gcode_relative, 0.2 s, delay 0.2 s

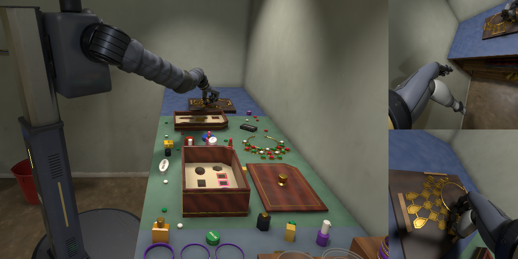R 733 -32 809, 6 1 -100, 100 -1 6, 0, tips 18 39 104, 20 53 106, 6 45 65, -10 41 58, -22 41 52. L 397 414 1063, 0 0 -100, -100 0 0, 96, tips 15 12 123, 21 -106 124, 4 -106 125, -13 -107 122, -28 -104 102. Base. Camera -352 -1050 1290, 64 67 -39, 73 -68 2

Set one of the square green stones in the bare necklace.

T1 G91 G1 X0.0 Y0.0 Z0.0 A0.0 B0.0 C0.0 S18.1
T1 M100 (ring) 0.0 -0.1 1.9
T1 M100 (little) -0.2 -0.2 1.4
